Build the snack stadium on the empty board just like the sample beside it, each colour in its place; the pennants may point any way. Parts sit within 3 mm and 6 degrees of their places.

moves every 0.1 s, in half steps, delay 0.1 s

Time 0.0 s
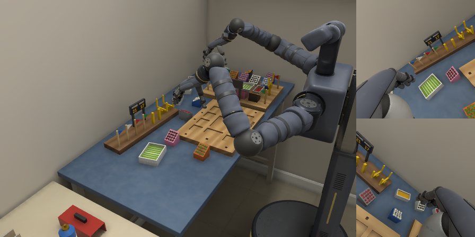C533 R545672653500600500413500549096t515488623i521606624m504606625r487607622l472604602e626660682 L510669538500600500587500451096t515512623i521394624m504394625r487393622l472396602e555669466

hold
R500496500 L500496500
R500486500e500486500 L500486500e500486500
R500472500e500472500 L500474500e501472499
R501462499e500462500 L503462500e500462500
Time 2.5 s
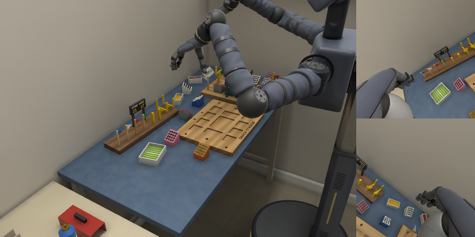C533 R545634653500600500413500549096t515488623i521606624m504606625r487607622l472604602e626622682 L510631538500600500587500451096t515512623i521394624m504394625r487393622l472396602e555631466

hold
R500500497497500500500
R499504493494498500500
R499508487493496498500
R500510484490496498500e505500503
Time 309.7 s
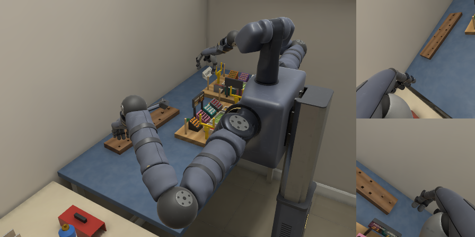C533 R531671628485598510417482553060t515509625i524584626m507584625r490541566l479539560e637648620 L459669470500600500548500412096t515509624i521397625m504397625r488396622l473401605e498650380

hold
hold
hold
hold
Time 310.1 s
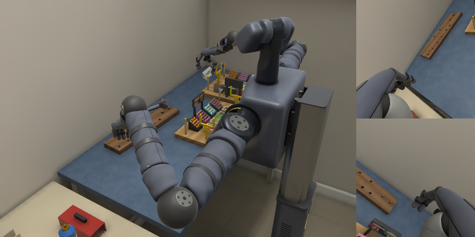C533 R531671628485598510417482553060t515509625i524584626m507584625r490541566l479539560e637648620 L459669470500600500548500412096t515509624i521397625m504397625r488396622l473401605e498650380

hold
hold
hold
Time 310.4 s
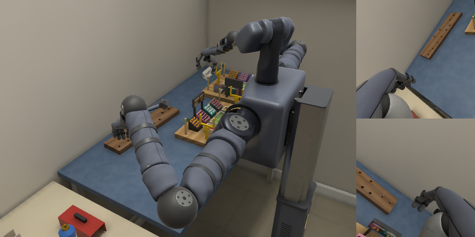C533 R531671628485598510417482553060t515509625i524584626m507584625r490541566l479539560e637648620 L459669470500600500548500412096t515509624i521397625m504397625r488396622l473401605e498650380

hold
hold
hold
hold
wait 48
done
